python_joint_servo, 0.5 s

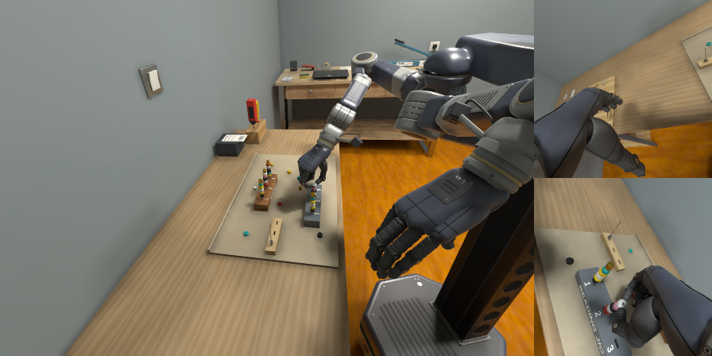R joints 69 95 -106 118 62 -43 43, 449 -217 898, 0 0 -100, 95 32 0, 5, tips 18 32 106, 18 60 108, 6 43 70, -10 41 62, -21 40 56. L joints -49 96 60 116 -75 -99 -63, 442 229 1088, 0 0 -100, -100 0 0, 96, tips 15 12 123, 21 -106 124, 4 -106 125, -13 -107 122, -28 -104 102. Torso joints 538. Base. Camera 669 457 1402, -9 -83 -55, -98 15 -8
right.servo_j([1.205, 1.663, -1.848, 2.056, 1.076, -0.755, 0.759])
right.gripper.move(0.005)
right.move_thumb(0.018, 0.032, 0.106)
right.move_index(0.018, 0.060, 0.108)
right.move_middle(0.006, 0.043, 0.070)
right.move_ring(-0.010, 0.041, 0.062)
right.move_little(-0.021, 0.040, 0.056)
left.servo_j([-0.848, 1.682, 1.043, 2.023, -1.302, -1.734, -1.097])
left.gripper.move(0.096)
left.move_thumb(0.015, 0.012, 0.123)
left.move_index(0.021, -0.106, 0.124)
left.move_middle(0.004, -0.106, 0.125)
left.move_ring(-0.013, -0.107, 0.122)
left.move_little(-0.028, -0.104, 0.102)
torso.move(0.538)
base.move(0.000, 0.000, 0.000)

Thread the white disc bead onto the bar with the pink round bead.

right.servo_j([1.205, 1.655, -1.854, 2.054, 1.065, -0.754, 0.761])
right.gripper.move(0.011)
right.move_thumb(0.018, 0.027, 0.107)
right.move_index(0.018, 0.064, 0.108)
right.move_ring(-0.010, 0.040, 0.063)
